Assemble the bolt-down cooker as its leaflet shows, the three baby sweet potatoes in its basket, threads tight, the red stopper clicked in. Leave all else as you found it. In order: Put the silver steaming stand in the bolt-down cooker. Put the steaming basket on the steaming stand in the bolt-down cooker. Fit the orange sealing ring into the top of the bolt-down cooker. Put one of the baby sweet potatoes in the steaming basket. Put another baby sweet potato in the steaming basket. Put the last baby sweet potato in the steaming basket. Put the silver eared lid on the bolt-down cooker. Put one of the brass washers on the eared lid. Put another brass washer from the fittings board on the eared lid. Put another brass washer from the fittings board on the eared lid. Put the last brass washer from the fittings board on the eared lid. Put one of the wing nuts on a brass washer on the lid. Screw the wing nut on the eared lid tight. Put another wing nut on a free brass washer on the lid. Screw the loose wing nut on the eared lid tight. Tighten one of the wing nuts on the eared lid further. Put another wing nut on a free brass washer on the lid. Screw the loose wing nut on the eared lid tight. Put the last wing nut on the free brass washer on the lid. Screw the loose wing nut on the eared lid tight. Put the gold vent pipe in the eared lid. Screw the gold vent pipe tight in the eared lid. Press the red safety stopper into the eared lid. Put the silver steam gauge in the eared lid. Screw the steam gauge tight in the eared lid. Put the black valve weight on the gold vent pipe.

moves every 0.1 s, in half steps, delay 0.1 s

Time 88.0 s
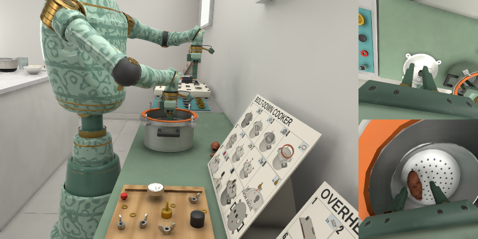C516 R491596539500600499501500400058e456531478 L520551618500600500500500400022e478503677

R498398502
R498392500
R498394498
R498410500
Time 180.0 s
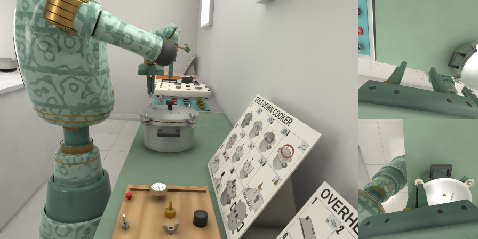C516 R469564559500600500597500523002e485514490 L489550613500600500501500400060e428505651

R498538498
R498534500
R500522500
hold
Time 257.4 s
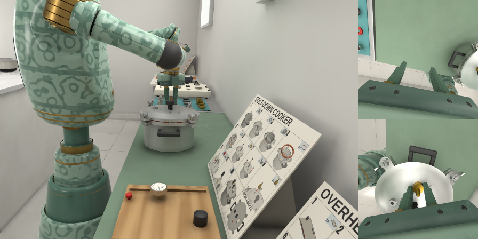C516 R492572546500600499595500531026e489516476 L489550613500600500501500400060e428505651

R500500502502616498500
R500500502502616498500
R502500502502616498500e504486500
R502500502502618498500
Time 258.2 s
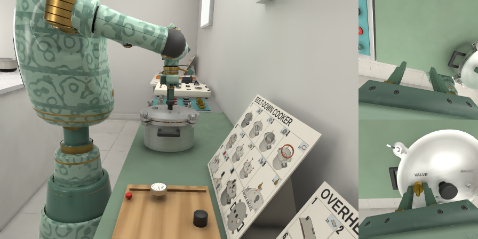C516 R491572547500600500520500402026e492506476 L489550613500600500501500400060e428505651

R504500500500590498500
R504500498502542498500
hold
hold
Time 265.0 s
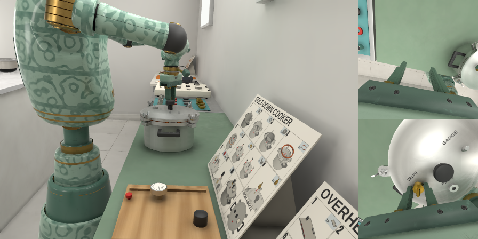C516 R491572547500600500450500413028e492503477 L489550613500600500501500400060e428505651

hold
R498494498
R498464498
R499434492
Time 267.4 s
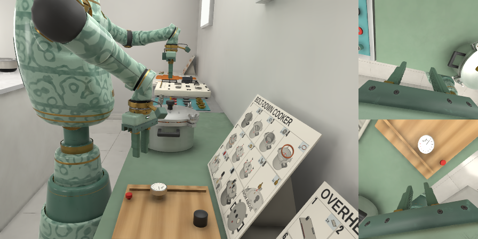C516 R471588438500600500450500413029e440496385 L489550613500600500501500400060e428505651

R484532407500500500503
R488522431
R494512462500498500495
hold
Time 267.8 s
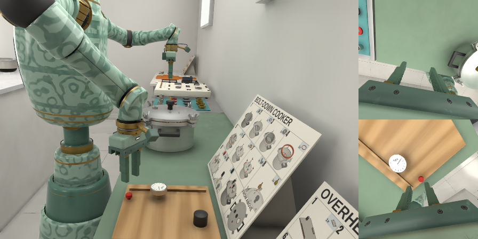C516 R467595418500600500450500413032e429491382 L489550613500600500501500400060e428505651

hold
hold
hold
hold
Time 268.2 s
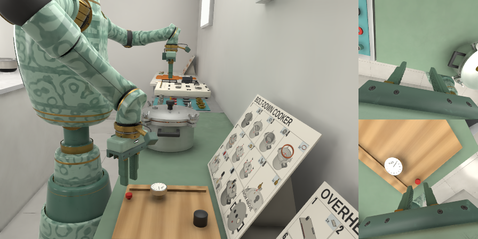C516 R467596416500600500451500413027e428490382 L489550613500600500501500400060e428505651

hold
R498522502
R497544506
R496546504
R500540500
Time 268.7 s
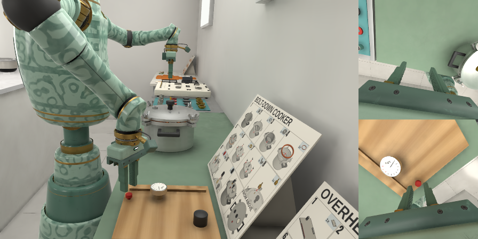C516 R466602417500600500451500413027e432493383 L489550613500600500501500400060e428505651

R498524500
hold
hold
hold
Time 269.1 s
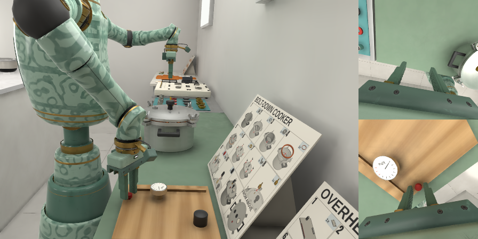C516 R466606417500600500451500413027e435496384 L489550613500600500501500400060e428505651

R500498498498500498473
hold
hold
hold
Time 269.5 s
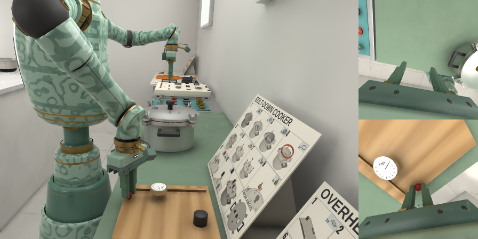C516 R466606417500600499451500413016e435496384 L489550613500600500501500400060e428505651

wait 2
R500470522
R503442546
R506438574500500502500
R507442598
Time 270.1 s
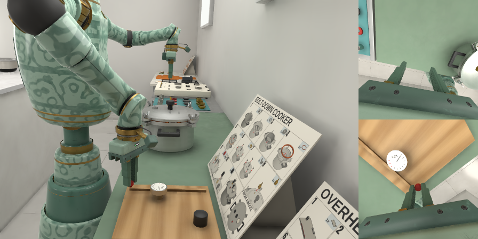C516 R467598423501600499451500413016e434494383 L489550613500600500501500400060e428505651

R508444610
R509446614e571522524
R509446614e589520536
R508444612
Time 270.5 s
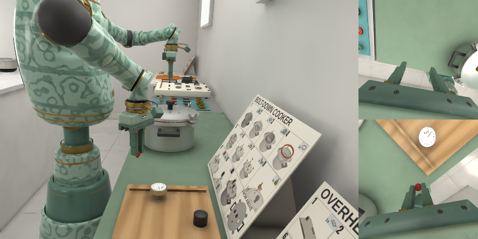C516 R469586448500600500451500413016e444498387 L489550613500600500501500400060e428505651

R506446610500500500500
R508446610
R506446610
R506446612
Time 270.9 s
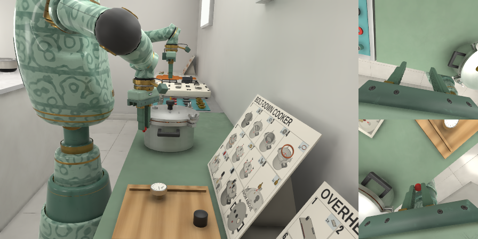C516 R471574472500600500451500413016e466502400 L489550613500600500501500400060e428505651

R508446612500498500500
R508450610500492500500
R507466614500472500500
R507482620500452500500
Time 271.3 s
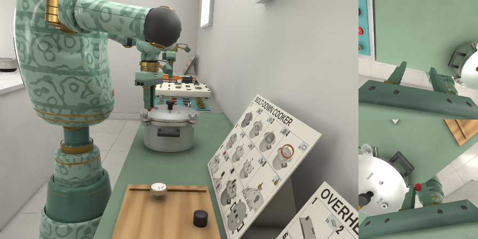C516 R473563497500600499455499410016e487498424 L489550613500600500501500400060e428505651

R508492624502440500500
R507496618502438500500
R507498600502446500500e506522592
R504498576502456500500
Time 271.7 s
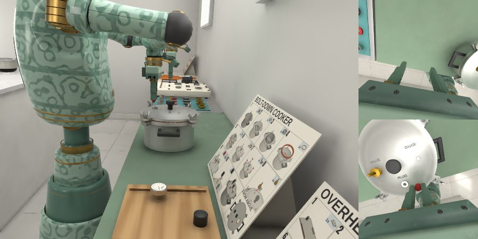C516 R475562520500600499493499400016e495497453 L489551613500600500501500400060e428505651

R502500540502476500500
R501500512502492500500
hold
hold
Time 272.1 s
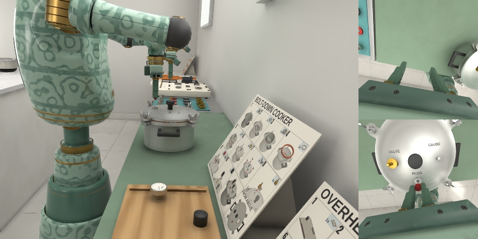C516 R476561531500600500513500401016e495500462 L489550613500600500501500400060e428505651

hold
R500500500
R500512500
R500534502
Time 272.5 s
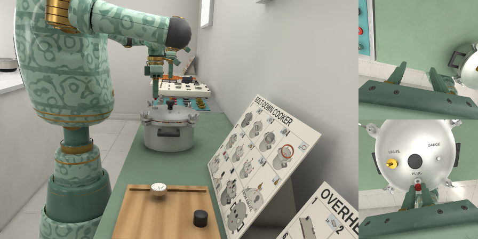C516 R476562531500600500513500401016e495500462 L489550613500600500501500400060e428505651

R498540502
R498530502
R500518500
hold
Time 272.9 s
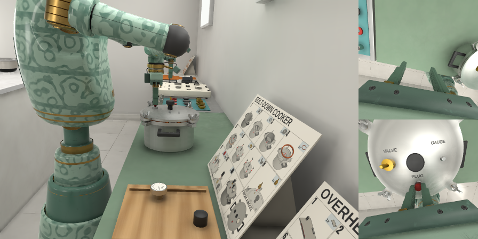C516 R476569531500600500513500401016e494505462 L489550613500600500501500400060e428505651

hold
hold
R500500500
R500502500
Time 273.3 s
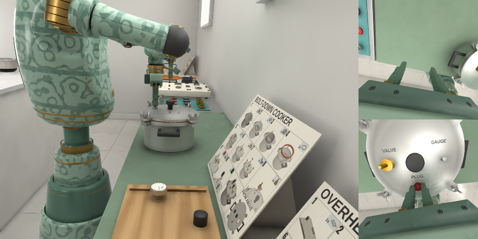C516 R476570531500600500513500401016e494506462 L489551613500600500501500400060e428505651

R500506500
R500508500
R500508500
R502508500
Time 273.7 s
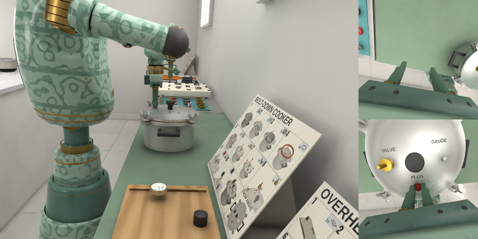C516 R476571531500600500513500401016e493506462 L489550613500600500501500400060e428505651

hold
hold
R502502500
R502498500
R502496500
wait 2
R502498502
R502502502
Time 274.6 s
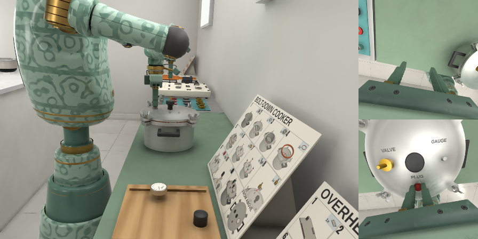C516 R476571531500600500513500401016e494506462 L489550613500600500501500400060e428505651

hold
R502502500500500500514
R502502500500500500511
hold
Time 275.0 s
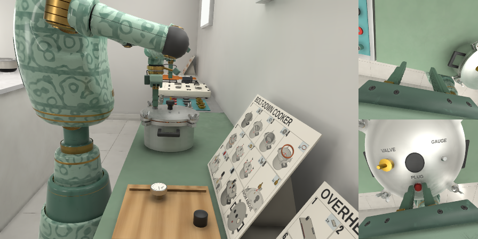C516 R476571531500600500513500401030e493506462 L489550613500600500501500400060e428505651

R498498500
hold
hold
hold
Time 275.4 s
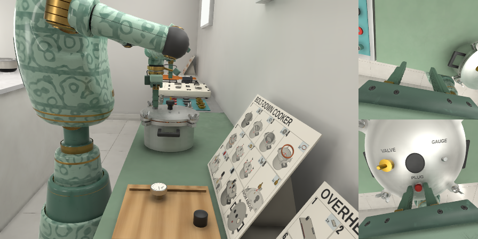C516 R476571531500600500513500401027e494507462 L489550613500600500501500400060e428505651

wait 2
R502474482
R503452457500500500504e507470455
R506464423e501480419
R510488392500500500503
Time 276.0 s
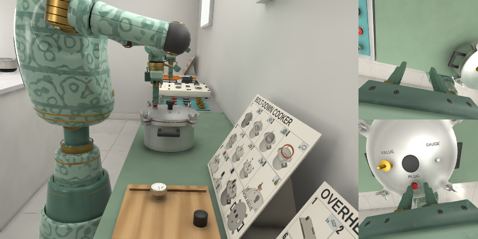C516 R476567528500600500513500401028e494503458 L489551613500600500501500400060e428505651

R513500380
R513504378500500500504
R511512380
R509520382498500502503e434512381
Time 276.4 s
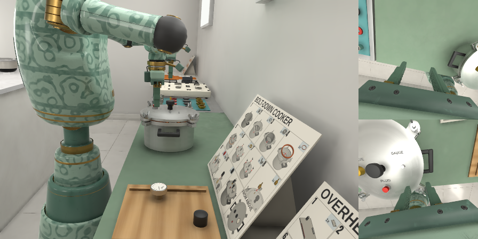C516 R479564502501600501513501401038e489501432 L489550613500600500501500400060e428505651

R509532384
R510542388498500500503
R510548388
R512548390500500500503
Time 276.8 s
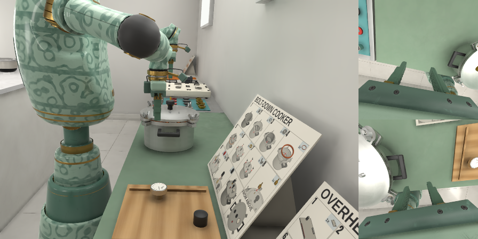C516 R481571477500600501513501401044e473504407 L489550613500600500501500400060e428504651

R512546390
R510546390500500498503
R510544392
R510544392498500500503
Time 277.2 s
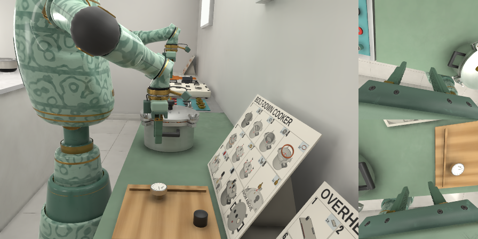C516 R483582453500600501514501401050e454502392 L489550613500600500501500400060e428504651

R512546390
R512544394
R508536411500500498500
R507526433
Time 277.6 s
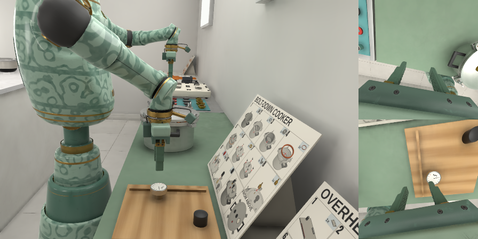C516 R486592429499600500514500401053e443498386 L489550613500600500501500400060e428504651

R504514463
R501504490500500500505
hold
R498498502500500500497
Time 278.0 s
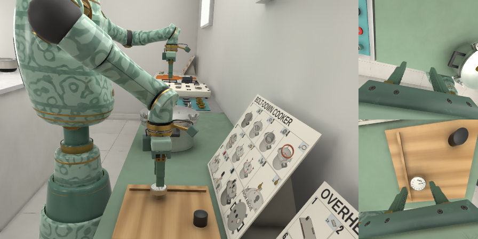C516 R486596419500600500514500401058e441497385 L489550613500600500501500400060e428504651

hold
hold
R500500500
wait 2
R500518500
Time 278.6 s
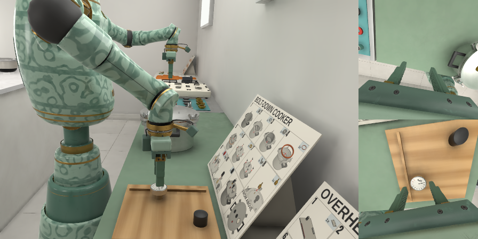C516 R486595420500600500514500401055e441497385 L489550613500600500501500400060e428504651

R500536498
R500540500
R500534500
R498518500
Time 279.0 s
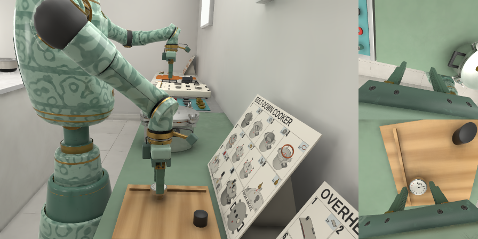C516 R486602419500600500514500401055e443500387 L489550613500600500501500400060e428504651

hold
R498500500
hold
R500500500500500500460
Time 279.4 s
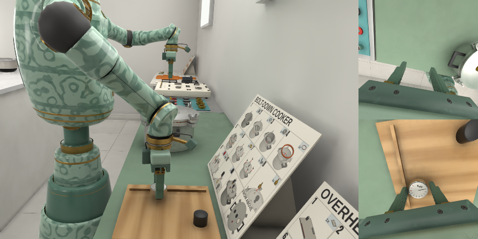C516 R486604419500600500514500401055e444501387 L489550613500600500501500400060e428504651

R500498500500500500460
R500498500500500500460
R500498500500500500490
R500500500500500500490
R500500500500500500490
hold
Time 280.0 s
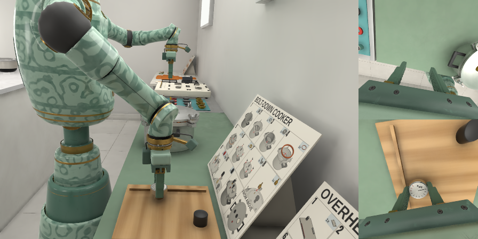C516 R486604419500600500514500401044e444502387 L489550613500600500501500400060e428504651

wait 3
R500470516500478498500
R500442534500454498500
R502442552498426500500
R502458568498406500500
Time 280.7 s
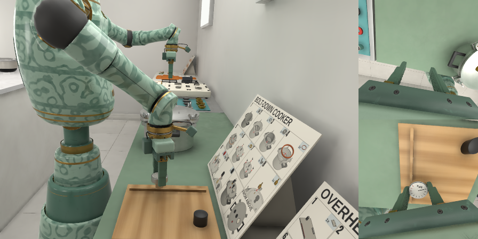C516 R486597424501600500537500407044e443499386 L489550613500600500501500400060e428504651

R505462578500394500500e534506514
R504464576500394500500e540504518
R502464576500396500500
R502462576500396500500
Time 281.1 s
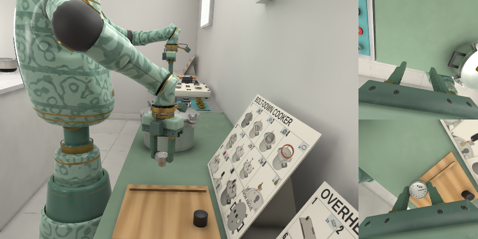C516 R488589441500600500593500463044e449500389 L489551613500600500501500400060e428505651

R502462576500394500500
R502464576498394500500
R502464576498394500500
R502464576500394500500
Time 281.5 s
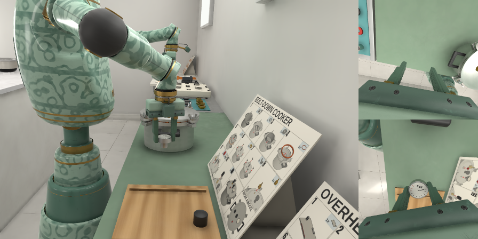C516 R488581458500600499591500542044e459503395 L489550613500600500501500400060e428505651

R502462576500394500500
R502462576500394500500
R502464576500396500500
R502464576500396500500
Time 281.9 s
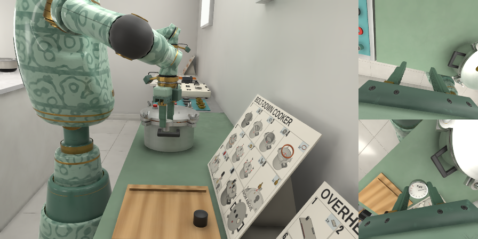C516 R489573475500600499531501595044e472504405 L489550613500600500501500400060e428505651

R502464576500396500500e551490563
R502464576502394500500
R502464574500396500500
R502462576500396500500
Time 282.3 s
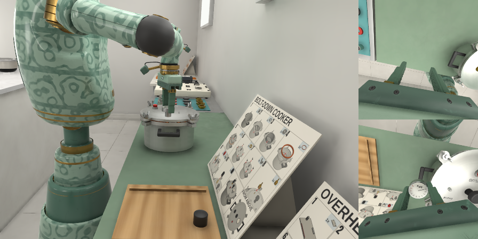C516 R490565492500600500452500587044e483503419 L489550613500600500501500400060e428505651

R502462576500396500500
R502464576500394500500
R502466568500402500500
R500470558500418500500
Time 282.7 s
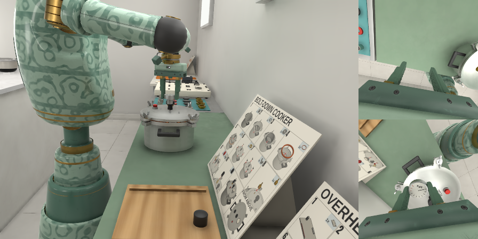C516 R491557509500600499403500526044e491502436 L489551613500600500501500400060e428505651

R500482534502452500500
hold
hold
hold
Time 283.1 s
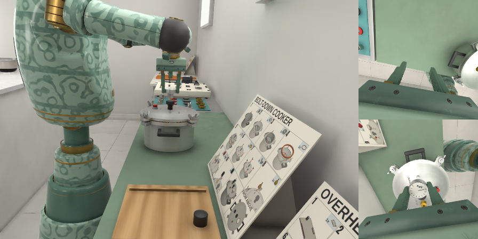C516 R491554515500600500400500496044e493502444 L489550613500600500501500400060e428505651

R500522498
R500544498
R500550498
R500548498
